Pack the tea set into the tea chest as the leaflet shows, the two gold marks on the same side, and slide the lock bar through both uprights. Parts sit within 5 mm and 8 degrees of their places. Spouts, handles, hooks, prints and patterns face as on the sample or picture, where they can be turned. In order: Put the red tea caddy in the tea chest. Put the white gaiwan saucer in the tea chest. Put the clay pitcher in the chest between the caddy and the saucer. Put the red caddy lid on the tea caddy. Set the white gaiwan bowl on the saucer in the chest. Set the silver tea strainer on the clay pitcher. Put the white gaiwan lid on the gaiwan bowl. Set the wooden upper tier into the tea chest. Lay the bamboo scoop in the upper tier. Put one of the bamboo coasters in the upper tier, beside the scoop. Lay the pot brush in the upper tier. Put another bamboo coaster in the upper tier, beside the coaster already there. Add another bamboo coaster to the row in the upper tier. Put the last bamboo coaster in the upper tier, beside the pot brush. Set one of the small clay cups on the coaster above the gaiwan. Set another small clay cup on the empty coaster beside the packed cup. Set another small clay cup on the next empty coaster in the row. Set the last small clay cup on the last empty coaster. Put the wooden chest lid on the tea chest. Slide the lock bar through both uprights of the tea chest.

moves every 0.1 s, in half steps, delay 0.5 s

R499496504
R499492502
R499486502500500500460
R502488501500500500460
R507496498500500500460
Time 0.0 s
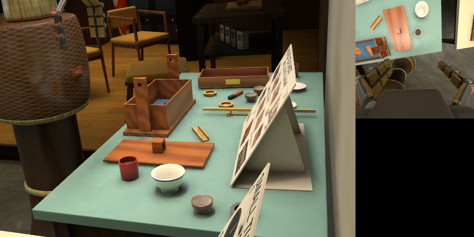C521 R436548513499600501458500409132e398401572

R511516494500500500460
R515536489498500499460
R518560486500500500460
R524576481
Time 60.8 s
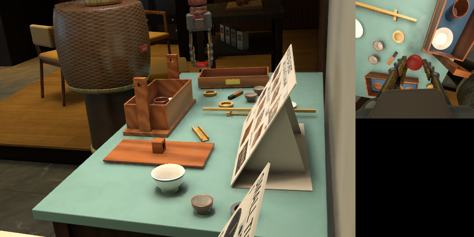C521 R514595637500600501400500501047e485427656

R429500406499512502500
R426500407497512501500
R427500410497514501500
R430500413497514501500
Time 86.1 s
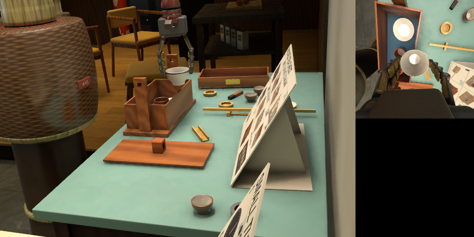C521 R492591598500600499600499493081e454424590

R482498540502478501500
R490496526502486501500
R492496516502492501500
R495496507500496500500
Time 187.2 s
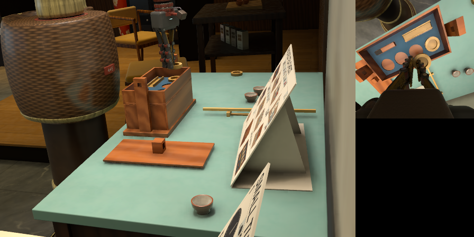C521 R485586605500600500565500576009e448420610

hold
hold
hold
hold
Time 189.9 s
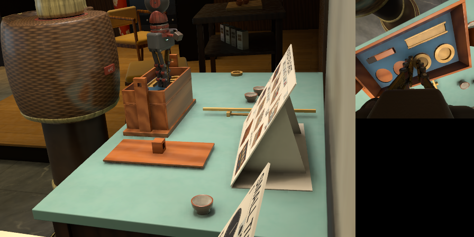C521 R481603605500600500562500579009e458432608

R496476500
R497456503
R495442509500502500500
R491436518500506500500
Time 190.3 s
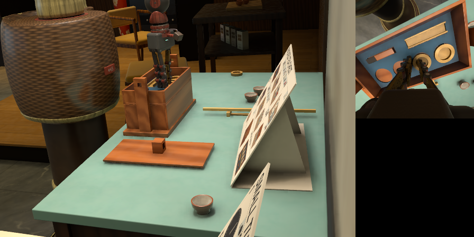C521 R481603605500600500562500579019e458432608

R484438530500510500507
R478446545502514501500
R471456558502520501500
R466470577502526501500
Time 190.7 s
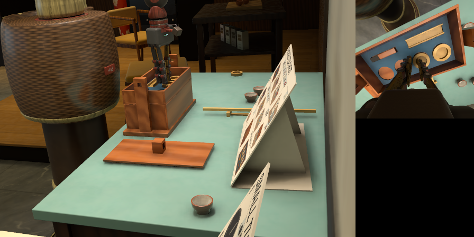C521 R481598606500600500562500579019e455428609

R458484593502530501500
R454498604502532501500
R452506608502534501500e485506563
R451510610504536501500e484512564
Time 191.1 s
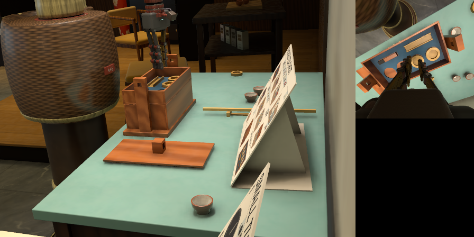C521 R478586613500600500568500573019e446418614

R450512609504536501500
R454516609504538501500
R464520610504538501500
R480528608504540501500
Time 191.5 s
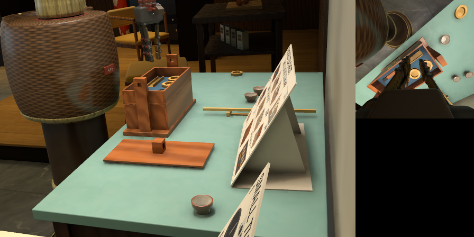C521 R470584632501600499582500558026e440415624

R496534606504540501500
R511544599504540501500
R525548595504540501500
R539554588502540501500
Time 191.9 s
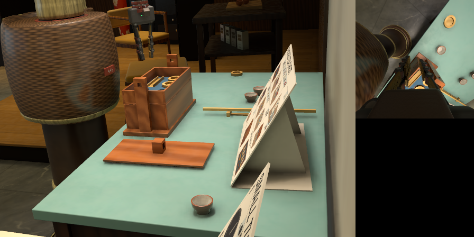C521 R462587654501600499594500535026e436417638

R549558583502540501500
R558560578503540499500
R563560571504538500500
R560556562503532499500
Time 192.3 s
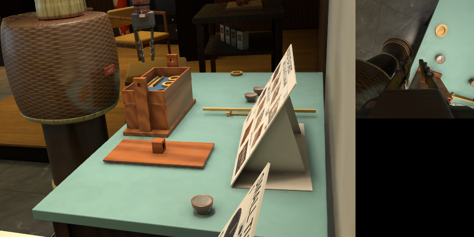C521 R462595674500600499600500508026e438424653

R555550551503528499500
R546540541503524499500
R535530531503518499500
R522520521501512498500
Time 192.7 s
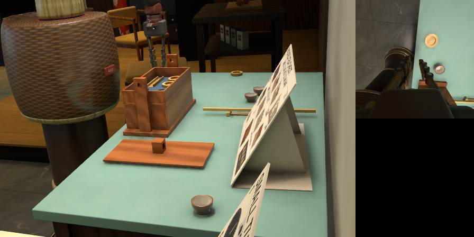C521 R473607691500600499598500480026e446437665

R512510513501508498500
R506502507
hold
hold
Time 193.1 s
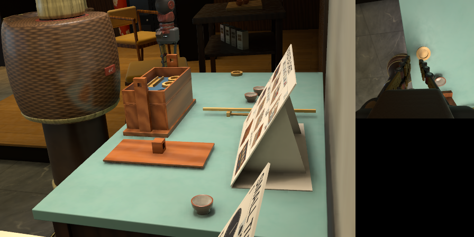C521 R484617701499600500593501462026e454449672

hold
hold
hold
hold
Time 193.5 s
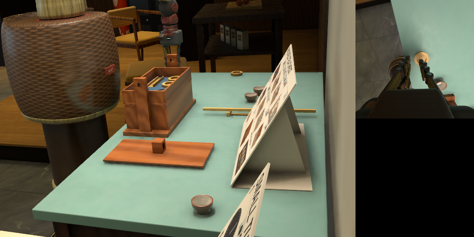C521 R487619704499600500591500458026e456453674

R497504497
R498512495
R498526493
R500532494
R498536493501500498500
R498532495
R497524497
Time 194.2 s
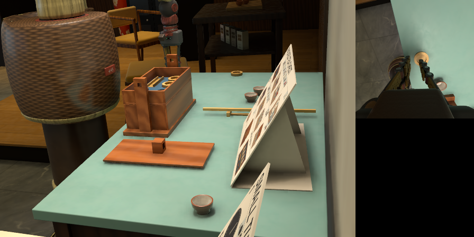C521 R487619704500600500591500458026e456454674

R496514499
R496506499
hold
R498496499
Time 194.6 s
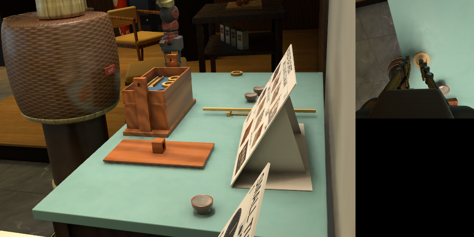C521 R487626702500600500591500458026e458459675

R498496499500500500481
R498496499
hold
hold
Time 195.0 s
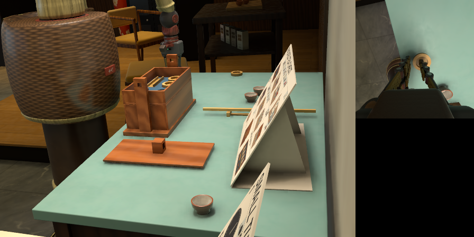C521 R487631702500600500591500458026e459463676

hold
hold
hold
hold
R498496499500500500496
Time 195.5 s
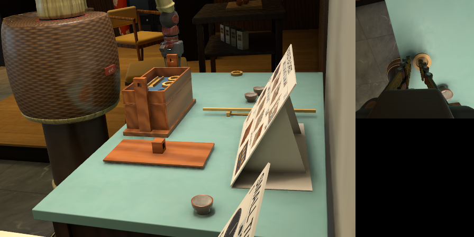C521 R487631702500600500591500458020e459463676

hold
hold
hold
hold
